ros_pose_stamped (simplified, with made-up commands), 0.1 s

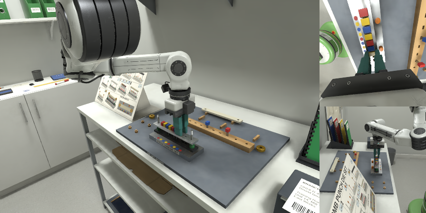R 597 83 90, 0 0 -100, 100 -1 0, 15. Base. Camera 169 -333 443, 58 71 -40, 75 -66 -7
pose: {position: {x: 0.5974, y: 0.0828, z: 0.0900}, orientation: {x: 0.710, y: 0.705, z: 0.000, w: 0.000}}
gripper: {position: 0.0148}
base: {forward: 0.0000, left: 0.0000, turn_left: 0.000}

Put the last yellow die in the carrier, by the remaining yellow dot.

pose: {position: {x: 0.5975, y: 0.0827, z: 0.0893}, orientation: {x: 0.710, y: 0.705, z: 0.000, w: 0.000}}
gripper: {position: 0.0258}
